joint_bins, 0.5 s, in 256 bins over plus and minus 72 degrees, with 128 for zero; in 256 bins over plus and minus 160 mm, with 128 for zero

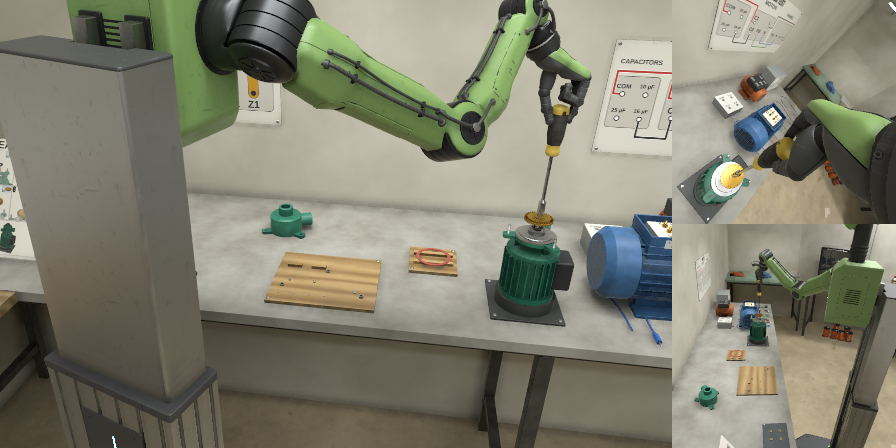R joints 47 35 82 -103 30, 583 -497 432, -8 -8 -99, 61 -80 1, 14, tips 14 27 124, 15 67 125, 6 45 63, -10 43 56. Torso joints 916. Base. Camera -617 -619 767, 79 40 -46, 46 -89 2

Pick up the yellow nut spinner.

128 128 128 128 128 0 129 128 129 128 128 127 128 128 128 128 128 128 128 128 128 128
